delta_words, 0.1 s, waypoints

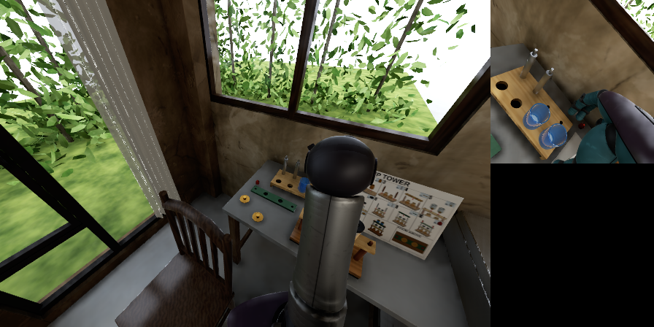R 355 506 584, 0 100 -1, 24 1 97, 68, tips 15 5 124, 24 89 126, 6 88 125, -10 41 66, -22 39 60. Base. Camera 1528, 0 62 79, 100 0 0

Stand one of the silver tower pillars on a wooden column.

R left 23 down 15 away 113 tipleft 1 open 1t500499500i500500500m500500500r500500500l501500499 B500500500
